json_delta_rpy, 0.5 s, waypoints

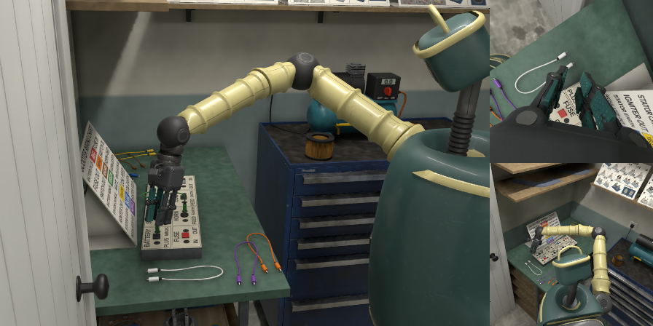R 736 162 158, 5 27 -96, 98 -19 -1, 26. Base. Camera 31 1132 813, 39 -84 -38, -90 -44 4

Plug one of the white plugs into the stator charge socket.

{"arm": {"position": {"x": -11.3, "y": 20.1, "z": -15.8}, "rotation": {"roll": -4.4, "pitch": 0.4, "yaw": 38.7}}, "base": {"forward": 0.1, "left": 0.0, "turn_left": 0.0}}
